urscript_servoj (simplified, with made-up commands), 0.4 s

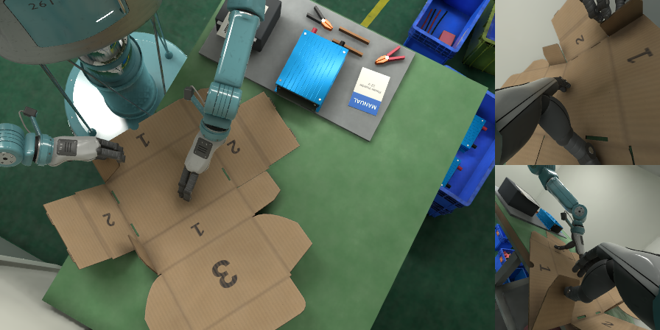R joints 38 51 -84 110 18 -5 25, 348 -65 68, 20 41 -89, 39 80 46, 32, tips 15 23 124, 21 70 125, 4 70 125. L joints 20 27 -42 92 39 -48 -14, 433 112 -4, 3 -1 -100, -66 75 -3, 96, tips 14 37 105, 21 -130 107, 4 -131 108. Torso joints 390. Base. Camera 754 96 1408, -19 8 -98, 40 92 0
right: servoj([0.6615, 0.8899, -1.4609, 1.9151, 0.3137, -0.0806, 0.4445])
right: rq_move(169)
right: set_thumb([0.015, 0.023, 0.124])
right: set_index([0.021, 0.070, 0.125])
right: set_middle([0.004, 0.070, 0.125])
left: servoj([0.3520, 0.4727, -0.7355, 1.5992, 0.6835, -0.8460, -0.2517])
left: rq_move(0)
left: set_thumb([0.014, 0.037, 0.105])
left: set_index([0.021, -0.130, 0.107])
left: set_middle([0.004, -0.131, 0.108])
set_torso([0.390])
set_base([0.000, 0.000, 0.0000])

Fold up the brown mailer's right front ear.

right: servoj([0.6901, 0.7471, -1.5142, 1.8420, 0.3293, -0.2520, 0.4378])
right: rq_move(175)
right: set_thumb([0.016, 0.025, 0.124])
left: servoj([0.3536, 0.4670, -0.7492, 1.5568, 0.7041, -0.8314, -0.2826])
left: set_thumb([0.013, 0.029, 0.112])
left: set_index([0.021, -0.129, 0.107])
left: set_middle([0.005, -0.114, 0.115])
